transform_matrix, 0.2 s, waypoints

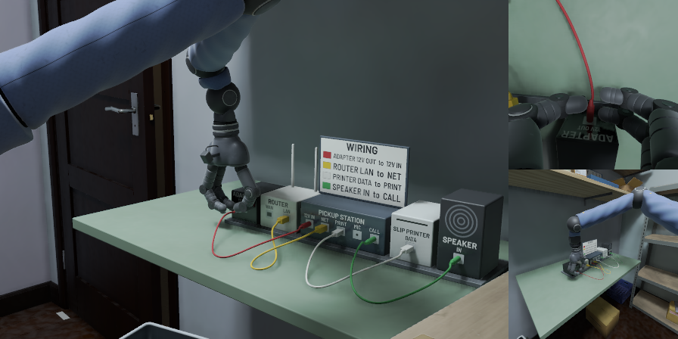R 759 -45 45, 4 -6 -100, -23 97 -7, 15, tips 0 -19 158, 15 18 160, -15 18 160. Base. Camera -67 -1240 474, 58 78 -22, 80 -60 0
matrix: -0.972 -0.229 0.044 0.759 -0.231 0.971 -0.062 -0.045 -0.029 -0.071 -0.997 0.045; gripper: 0.015; thumb: 0.000 -0.019 0.158; index: 0.015 0.018 0.160; middle: -0.015 0.018 0.160
base: 0.000 0.000 0.000

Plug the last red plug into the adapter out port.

matrix: -0.964 -0.254 0.079 0.763 -0.258 0.965 -0.051 -0.046 -0.063 -0.070 -0.996 0.044
